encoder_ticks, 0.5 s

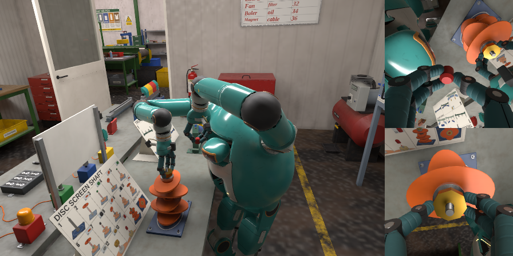R joints 94 42 -61 115 96 -99 -131, 358 -40 1021, 0 1 -100, -72 -69 -1, 40, tips 0 -29 145, 12 28 146, -12 28 146. L joints 128 60 -72 129 130 -70 -94, 238 10 1157, -5 -29 -96, 98 -19 0, 11, tips 0 14 145, 12 -15 146, -12 -13 146. Torso joints 477. Base. Camera 678 806 1580, -43 -82 -38, -88 48 -4
3114,2531,1355,3359,3140,922,557,40,0,-29,145,12,28,146,-12,28,146,3499,2732,1229,3510,3524,1251,975,11,0,14,145,12,-15,146,-12,-13,146,477,0,0,2048

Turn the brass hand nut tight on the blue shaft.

3134,2539,1325,3359,3148,945,1290,25,0,-17,142,12,18,144,-12,18,144,3496,2732,1228,3510,3522,1252,973,0,0,-1,139,12,-3,141,-12,-3,142,478,0,0,2048
